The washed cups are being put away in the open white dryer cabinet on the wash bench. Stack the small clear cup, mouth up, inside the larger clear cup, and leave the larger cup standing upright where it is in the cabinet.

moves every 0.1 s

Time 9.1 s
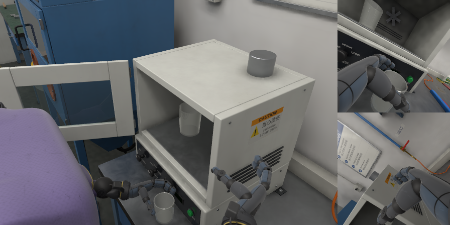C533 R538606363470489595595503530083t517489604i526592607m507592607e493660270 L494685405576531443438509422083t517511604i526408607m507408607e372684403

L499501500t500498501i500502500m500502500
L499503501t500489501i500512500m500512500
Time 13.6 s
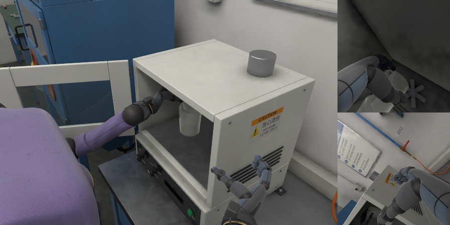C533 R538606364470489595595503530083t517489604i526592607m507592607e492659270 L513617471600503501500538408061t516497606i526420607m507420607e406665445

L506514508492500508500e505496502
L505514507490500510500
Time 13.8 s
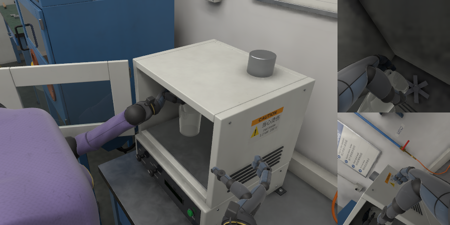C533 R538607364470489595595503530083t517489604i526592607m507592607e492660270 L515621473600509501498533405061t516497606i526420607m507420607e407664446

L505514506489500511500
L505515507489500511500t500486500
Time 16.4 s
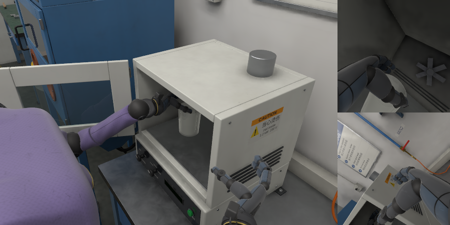C533 R538606364470489595595503530083t517489604i526592607m507592607e492660270 L518633476595530496493509401073t516504606i526415607m507415607e410661448

L499493500
L497488499e502495505
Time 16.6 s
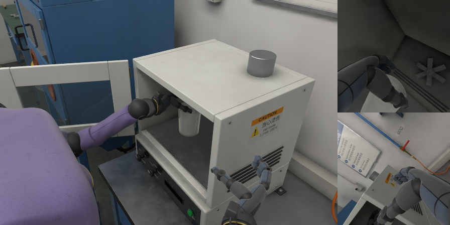C533 R538607364470489595595503530083t517489604i526592607m507592607e492660270 L518632476595530496493509401074t517505606i526415607m507415607e410661448

L489489493502500498500e495501503
L481493487504500496500e487510498
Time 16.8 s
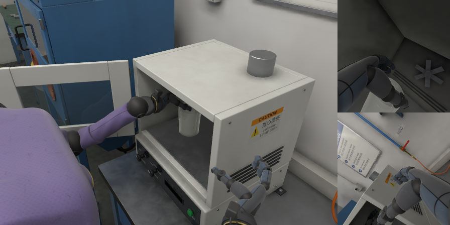C533 R538607364470489595595503530083t517489604i526592607m507592607e492660270 L516630475596529496493510401075t517505606i526415607m507415607e409661449

L474496481504500496500e482515494
L471497476504500496500e480517491
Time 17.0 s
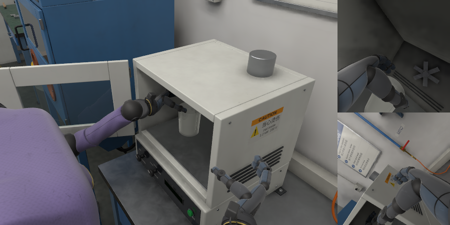C533 R537607364470489595595503530083t517489604i526592607m507592607e492660270 L511629471596527497493513401075t517505606i526415607m507415607e405664448

L471498471503500497500e481517488
L472499467502500498500e484515487
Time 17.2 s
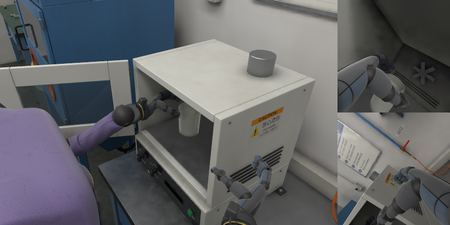C533 R537606364470489595595503530083t517489604i526592607m507592607e492660270 L505629464597525498494516401075t517505606i526415607m507415607e400668445

L474499465e487513485
L476499465e490512484
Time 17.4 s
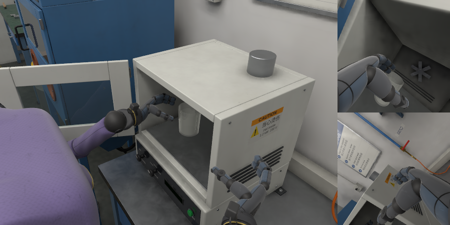C533 R537606364470489595595503530083t517489604i526592607m507592607e493660270 L499629457597524498494517402075t517505606i526415607m507415607e397671442

L476499464e492511482
L476499463e492511481
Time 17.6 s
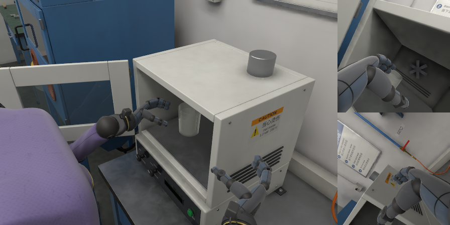C533 R538606364470489595595503530083t517489604i526592607m507592607e492660270 L494629449597524498494517402075t517505606i526415607m507415607e395674438

L476498464e493508486
L476498464e494504494
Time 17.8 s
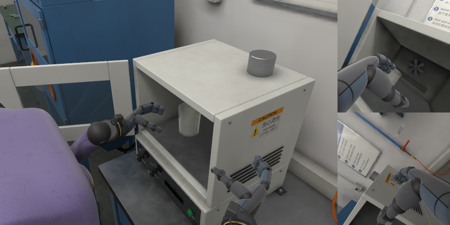C533 R537606363470489595595503530083t517489604i526592607m507592607e492660270 L489629441597524498494517402075t517505606i526415607m507415607e393676434

L476499464e495505492
L478499467e496504492
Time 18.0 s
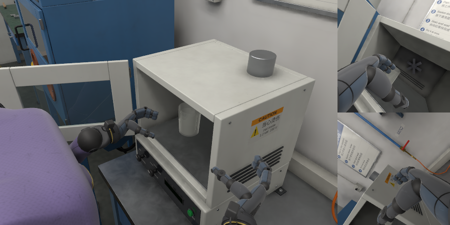C533 R538607364470489595595503530083t517489604i526592607m507592607e493660270 L484629433597524498494517402075t517505606i526415607m507415607e392677433

L486499479e499501497
Le500499501
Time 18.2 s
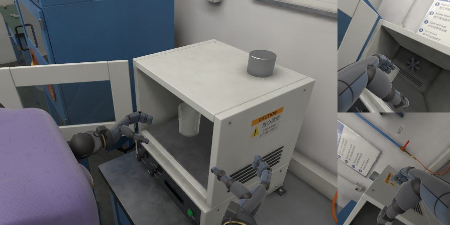C533 R537606363470489595595503530083t517489604i526592607m507592607e493660270 L481629428597524498494517402075t517505606i526415607m507415607e392677432

L499499500500500500500
L499499501
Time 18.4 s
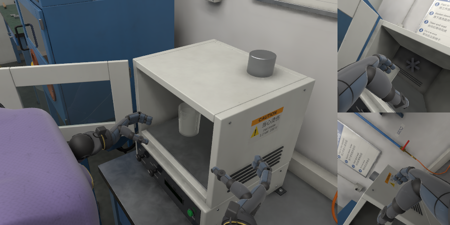C533 R538606364470489595595503530083t517489604i526592607m507592607e493660270 L481629428597524498494517402075t517505606i526415607m507415607e392677432

hold
hold
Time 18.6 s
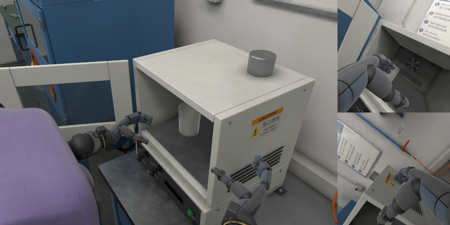C533 R538607363470489595595503530083t517489604i526592607m507592607e492660270 L481629428597524498494517402075t517505606i526415607m507415607e392677432

hold
hold
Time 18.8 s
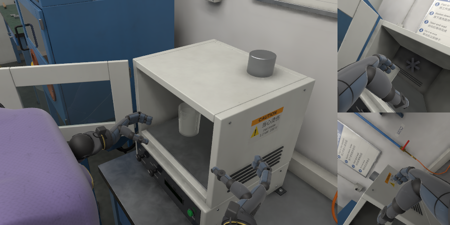C533 R538607363470489595595503530083t517489604i526592607m507592607e492660270 L481629428597524498494517402075t517505606i526415607m507415607e392677432

hold
hold
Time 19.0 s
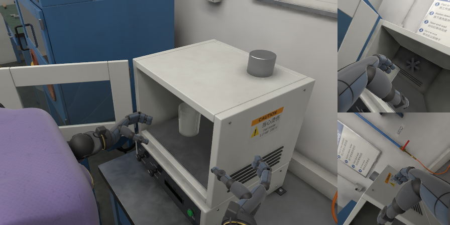C533 R538607363470489595595503530083t517489604i526592607m507592607e492660270 L481629428597524498494517402075t517505606i526415607m507415607e392677432

hold
hold
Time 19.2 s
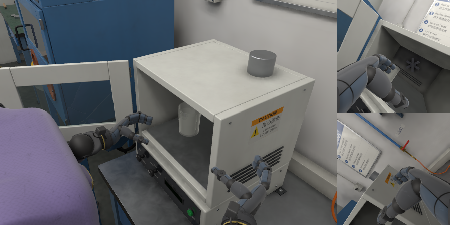C533 R538607363470489595595503530083t517489604i526592607m507592607e492660270 L481629428597524498494517402075t517505606i526415607m507415607e392677432

done
